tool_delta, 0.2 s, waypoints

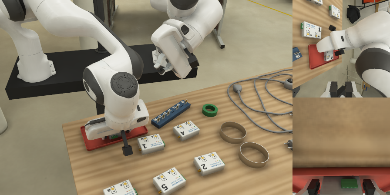R -93 589 598, -16 93 34, -92 -1 -40, 70. L 51 391 691, -66 55 -52, -51 -83 -23, 12. Camera 610, 1 59 81, 100 -1 0

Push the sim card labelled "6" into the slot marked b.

R499500499500500500503 L500500500
